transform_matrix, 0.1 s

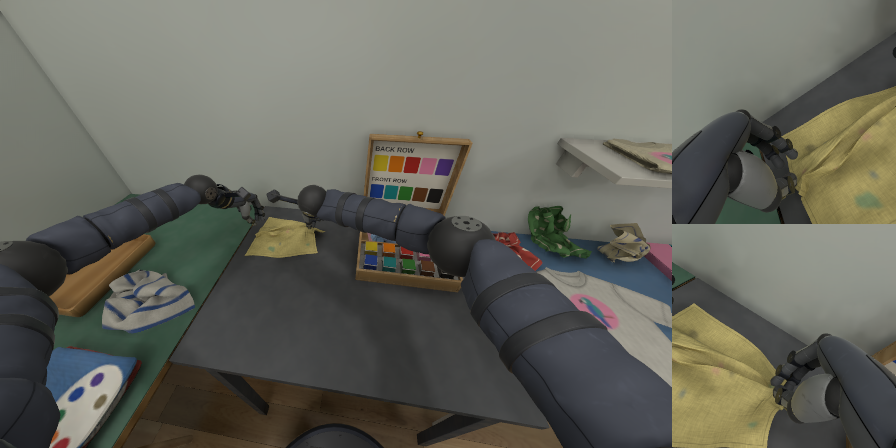R 665 139 876, 4 16 -99, 100 -3 4, 0, tips 17 47 121, 24 58 126, 6 55 124, -10 43 55, -22 42 50. L 680 322 874, 2 -16 -99, -99 14 -4, 12, tips 13 -34 122, 25 -63 127, 4 -61 126, -10 -40 61, -21 -40 56. Base. Head 5 42. Camera 134 8 1371, 74 7 -67, 9 -100 0
right matrix: 0.028 0.999 0.043 0.665 0.987 -0.035 0.156 0.139 0.158 0.038 -0.987 0.876; gripper: 0.000; thumb: 0.017 0.047 0.121; index: 0.024 0.058 0.126; middle: 0.006 0.055 0.124; ring: -0.010 0.043 0.055; little: -0.022 0.042 0.050
left matrix: -0.143 -0.990 0.016 0.680 -0.977 0.139 -0.160 0.322 0.156 -0.039 -0.987 0.874; gripper: 0.012; thumb: 0.013 -0.034 0.122; index: 0.025 -0.063 0.127; middle: 0.004 -0.061 0.126; ring: -0.010 -0.040 0.061; little: -0.021 -0.040 0.056
base: 0.000 0.000 0.000
head: 0.088 0.731

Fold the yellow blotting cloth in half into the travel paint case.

right matrix: 0.028 0.999 0.043 0.665 0.987 -0.035 0.156 0.138 0.158 0.038 -0.987 0.875; thumb: 0.017 0.054 0.119; index: 0.022 0.049 0.122; middle: 0.006 0.051 0.122; ring: -0.010 0.043 0.056
left matrix: -0.133 -0.991 0.009 0.682 -0.978 0.130 -0.161 0.319 0.158 -0.030 -0.987 0.871; gripper: 0.032; thumb: 0.014 -0.023 0.123; index: 0.025 -0.071 0.127; middle: 0.005 -0.069 0.126; ring: -0.010 -0.040 0.065; little: -0.021 -0.040 0.058
head: 0.090 0.732
